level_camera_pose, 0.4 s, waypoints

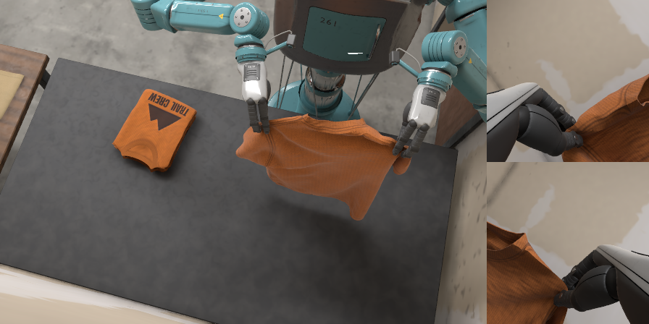R 22 987 402, 14 78 -61, -14 -59 -79, 0, tips 16 40 126, 22 53 126, 4 48 125. L 302 965 338, -28 76 -58, 16 64 76, 0, tips 16 -35 125, 22 -49 125, 4 -48 125. Base. Camera 1528, -2 95 31, 100 2 0
R506747350514578439486441421000t500500500i500500500m500500500 L576741335472576442516564576000t500500500i500500500m500500500 B500500500

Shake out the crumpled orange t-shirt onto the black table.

R505742350501576435485436425000t504543476i496471485m501486492 L576741334473576440516564575000t505460479i495526485m501513492
